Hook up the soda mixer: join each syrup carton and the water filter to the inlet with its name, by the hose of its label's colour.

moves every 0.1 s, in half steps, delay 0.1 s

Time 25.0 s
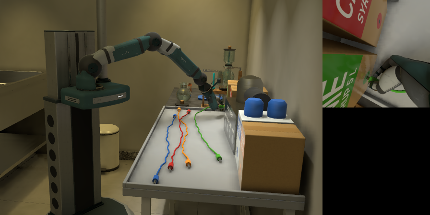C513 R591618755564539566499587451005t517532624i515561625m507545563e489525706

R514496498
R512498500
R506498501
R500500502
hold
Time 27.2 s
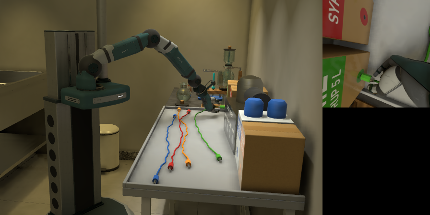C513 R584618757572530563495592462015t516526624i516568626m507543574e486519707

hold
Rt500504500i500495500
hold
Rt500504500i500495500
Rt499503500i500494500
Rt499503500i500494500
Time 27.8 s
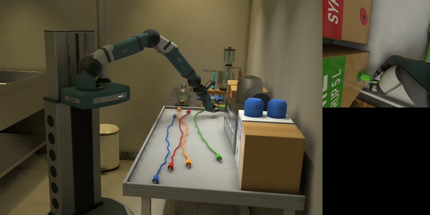C513 R584618757572530563495592462008t516530624i516563626m507543574e486519707

Rt500503500i501494500
Rt500503500i500499499
R500500500500500500500t500504500
hold
Rt500504500
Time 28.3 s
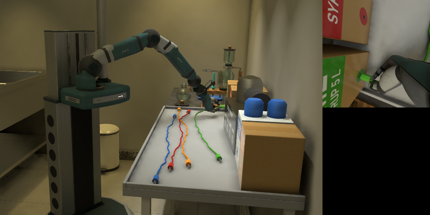C513 R584618757572530563495592462002t515534624i516559625m507543574e486519707

Rt500503499i500496499m500500499
Rt501509497i502489497m500500497
Rt502516494i503482494
Rt502517494i503482493m500500497
R519494497t502518494i503482493m500500497
R552488492496502501500m500500497
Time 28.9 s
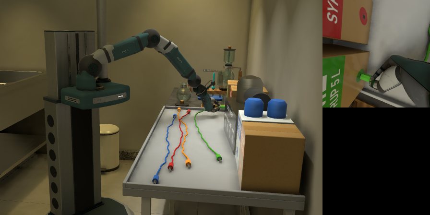C513 R584619757572530563494592462000t515536624i516557625m507543571e486520707

R554486492m500500497
R525494498t505518493i504481492m500500497
R506500501503500494500
R502502498503500496500m500500497
R503500496
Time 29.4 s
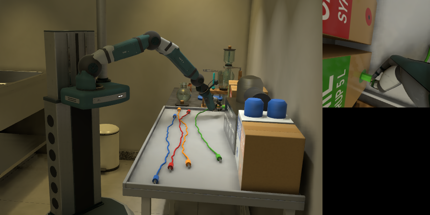C513 R587618757571532562494592461000t515537624i519558625m507544567e487522707

R504498499t502518493m500500497
hold
R505498497
Ri500480492m500501499
R502498498t501515494i500482493m500501500
Rt501504498i500494497m500500504
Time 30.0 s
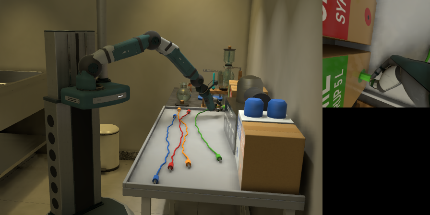C513 R588618756572532562493592461000t515537624i517558625m507544563e487522707

Rt501491500i499507499m500499505
Rt501487501i498512500m499499509
Rt500487501i497512501
Rt500493501i499507501
R500500498i500502500m500500502
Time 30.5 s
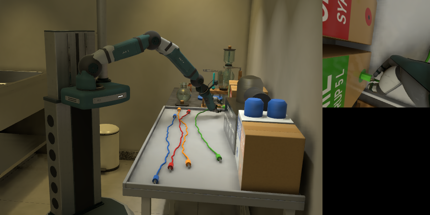C513 R588618756572531562494592461015t515526624i515568625m506543572e487522707

hold
R491496491i500499500
R475490478500502500500
R460472469498498498500m500501501
R449446465495490493500
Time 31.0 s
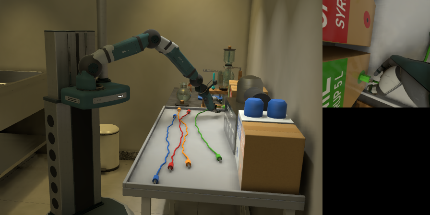C513 R584617753572531562494592461018t515523625i515570626m506543574e485515705

R442436470486478486500
R440442480477462478500
R444462493470454473500
R451484504469450469500
R454498509467450468500
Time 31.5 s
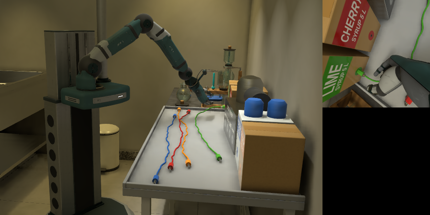C513 R570604748560531574519584449018t515523625i515570626m506544574e476500701

R456504511465452468500
R455504513465452468500
R455506515465454466500
R455504515465454466500
R457504513463456466500
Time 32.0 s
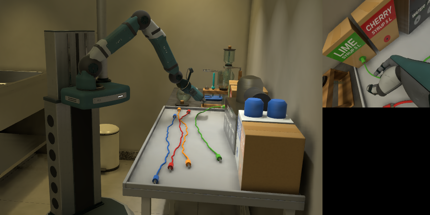C513 R558605751535543583565552445018t515523625i515570626m506544574e473497701

R453508515463456466500
R448514518463458466500
R448524518469464469500
R451534516477472478500
R457538515486480486500
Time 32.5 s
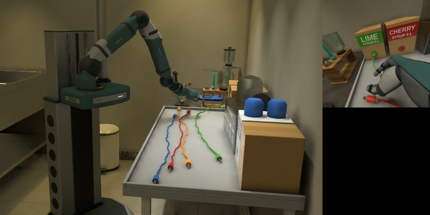C513 R544609754520561576593511466018t515523625i515570626m506544574e472497703

R464536512491486491500
R476526508495492495500
R489514504
hold
hold
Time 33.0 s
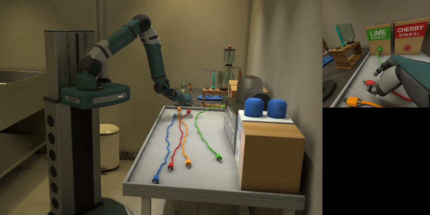C513 R537617757517566573597501476018t515523625i515570626m506544574e474501708

hold
R509514508502500500500
R520528515502502502500
R523538520502500502500
R518538517
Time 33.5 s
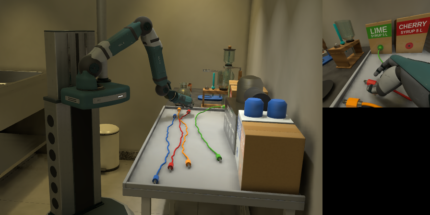C513 R540622760517566574597503476018t515523625i515570626m506544574e477507710

R510534512
R505528509
R501516504
hold
R500500500
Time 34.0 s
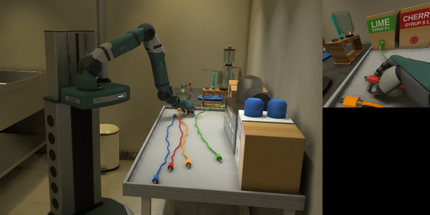C513 R541628762516565574597503476018t515523625i515570626m506544574e479512712

hold
Rt500506500i500495500
R500500500
Rt500506500i500494500
Rt500506500i500494500
Rt500505500i500494500
Rt500501499i500498499
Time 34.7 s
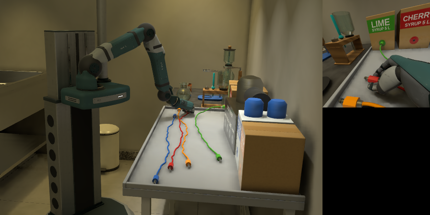C513 R541628762516565574597503476008t515530625i516564626m506544575e479512712

Rt501514495i502486495m500500498
Rt503527489i505474488m500500497
R500496500t503528489i505474489m500500497
R500476498504504503500t501519493i503481493m500500497
R503456494507508507500t501516495i503485495m500500497
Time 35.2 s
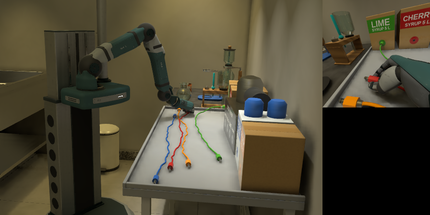C513 R541627762516565574597503476006t515532624i515561625m506544572e478511712

R513448480516518515500m500500497
R524448465523528522500m500500497
R531452456526534525500
R532460452528536525500m500500497
R532466451528538525500t502519494i503481493m500500497
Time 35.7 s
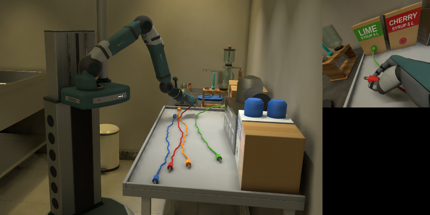C513 R546615756522556580589522460006t515532624i516562625m506544568e475502706

R535470449528538525500t502523492i503477491m500500497
R533478447529538523500t503526490i504474489m500500497
R531484444529538523500t503529488i505471487m500501498
R531490444527538523500t504532485i506469484
R530496442527540521500t505534484i507468483
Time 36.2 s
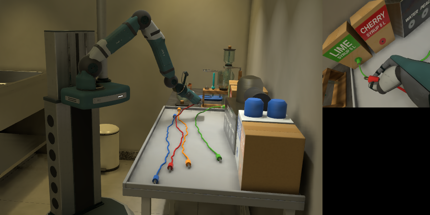C513 R555607743540540582563553443006t515532624i515561625m506545563e474497698

R528506440529540521500i506467483
R528512440529540519500
R528516440527542519500
R528518440527542519500
R530520440528542517500
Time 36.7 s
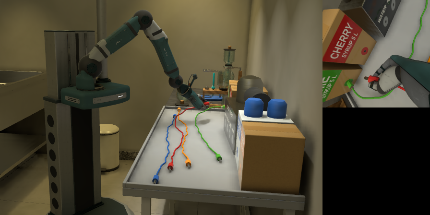C513 R565609725566528570525579444006t515533624i515561625m506545563e478498692

R535524445526540516500
R541528458520532513500
R545528471515524508500
R543526483511518506500t504531486i506470485m500500499
R536524492507512505500t503524491i505476490
